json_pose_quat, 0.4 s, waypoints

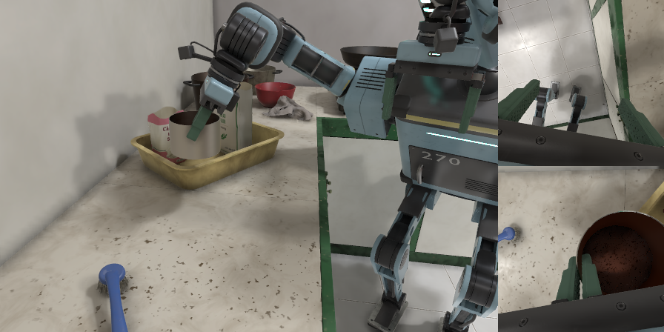R 649 -448 193, 34 -37 -87, -74 -68 0, 6. L 496 -56 258, 0 0 -100, 0 -100 0, 110. Camera 1136 47 439, -73 -53 -42, -59 81 0
{"right": {"position": [0.649, -0.448, 0.193], "rotation": [0.106, 0.884, -0.388, 0.236], "gripper": 0.006}, "left": {"position": [0.496, -0.056, 0.258], "rotation": [0.000, -1.000, -0.001, 0.000], "gripper": 0.110}}

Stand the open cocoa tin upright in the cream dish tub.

{"right": {"position": [0.593, -0.537, 0.171], "rotation": [0.155, 0.779, -0.571, 0.210], "gripper": 0.000}, "left": {"position": [0.495, -0.056, 0.258]}}
